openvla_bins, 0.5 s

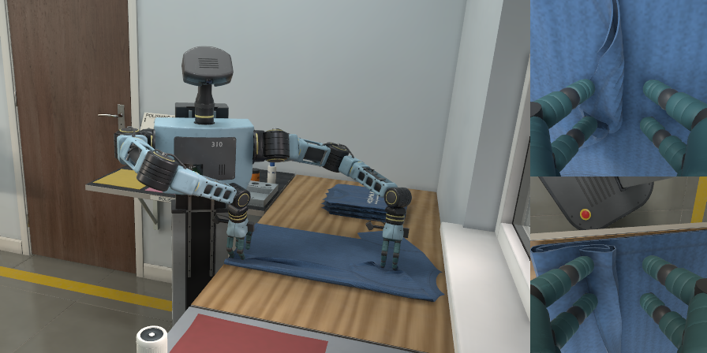R -85 250 1710, 2 85 52, 28 -50 82, 39, tips 19 -28 131, 19 27 131, -19 27 131, -19 -27 131. L 414 286 1685, -10 99 12, 27 -9 96, 39, tips 19 28 131, 19 -27 131, -19 -27 131, -19 28 131. Base. Camera 779, 5 -95 -30

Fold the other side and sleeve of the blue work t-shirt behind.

130 125 133 134 129 127 90 128 128 128 128 128 128 128 128 128 128 128 128 130 126 134 128 128 128 90 128 128 128 128 128 128 128 128 128 128 128 128 128 128 128
